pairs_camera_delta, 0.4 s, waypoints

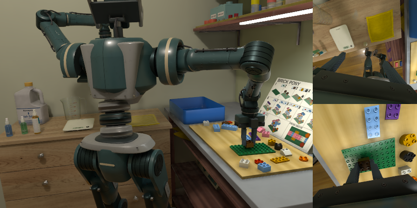R 392 162 1066, 4 98 22, 99 -6 10, 30. L -279 -253 1424, 4 97 23, 95 3 -32, 110. Base. Camera 465, -4 -97 -23

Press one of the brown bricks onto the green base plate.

R: position x=+1 y=+6 z=+4 grip=-30 | base forward=+0 left=+0 turn_left=+0.0
